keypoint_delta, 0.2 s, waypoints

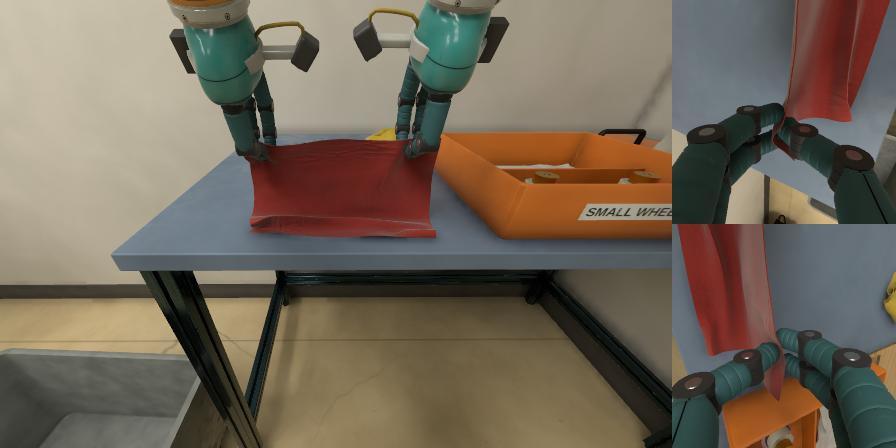R 99 82 332, 0 88 48, 0 -48 88, 0, tips 0 -12 144, 12 1 146, -12 2 147. L -100 91 329, -1 88 48, 1 48 -88, 0, tips 0 2 146, 12 -8 148, -12 -7 146. Base. Head 0 32. Camera 201, 0 53 85, 100 0 0

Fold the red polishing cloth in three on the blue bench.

R500505511502501500502501500t500510495i500489494m500489494 L500506511500501499500501499t500485492i500516493m500511495 B500500500 E501500
